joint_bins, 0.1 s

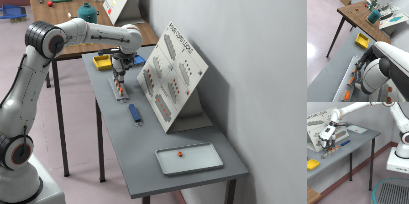R joints -16 26 89 25 58 -93, 641 292 37, 0 0 -100, 33 94 0, 0, tips 25 54 153, 27 76 154, 9 62 97, -14 59 86, -31 57 78. Torso joints 342. Base. Camera -268 -1226 1077, 49 68 -55, 82 -58 1

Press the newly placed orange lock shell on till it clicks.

127 129 127 128 128 129 0 128 128 128 128 128 128 128 128 128 128 128 128 128 128 128 128 128 128 128
